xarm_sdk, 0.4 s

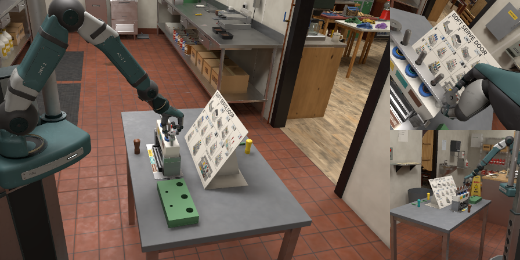R 241 500 1055, 0 0 -100, 37 93 0, 20, tips 16 21 124, 15 68 125, 6 44 70. Base. Camera 1001 -363 1714, -53 70 -49, 77 63 7
arm.set_servo_cartesian([240.9, 500.5, 1055.2, 179.8, 0.1, 158.5])
arm.set_gripper_position(174)
arm.move_thumb(16.3, 21.1, 124.3)
arm.move_index(15.0, 67.7, 125.0)
arm.move_middle(6.5, 43.8, 69.7)
base.move(0.0, 0.0, 0.0)

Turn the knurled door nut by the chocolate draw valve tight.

arm.set_servo_cartesian([241.3, 500.5, 1055.2, 179.8, 0.0, 158.5])
arm.set_gripper_position(83)
arm.move_thumb(-1.7, 28.8, 124.4)
arm.move_index(32.8, 60.0, 125.2)
arm.move_middle(6.5, 43.7, 68.9)
base.move(0.1, 0.0, 0.0)
